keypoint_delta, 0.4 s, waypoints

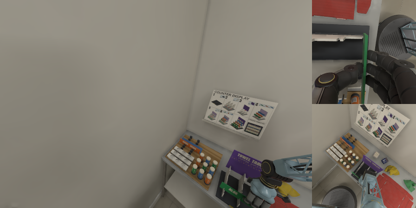R 580 810 291, -8 99 -7, -63 -10 -77, 0, tips 0 -11 175, 30 11 178, 0 11 177, -30 12 178. Base. Camera 953, 0 46 89, 100 0 0

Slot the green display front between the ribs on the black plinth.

R503518495500500499500500499t500518491i500487494m500489495r500488494 B500500500
